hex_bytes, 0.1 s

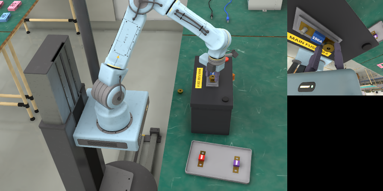R 218 994 1173, 0 100 0, 67 0 -75, 36. Base. Camera 1222, -6 67 74, 100 9 0

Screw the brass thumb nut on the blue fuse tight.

82D7FA7FC8007FE527803800800800
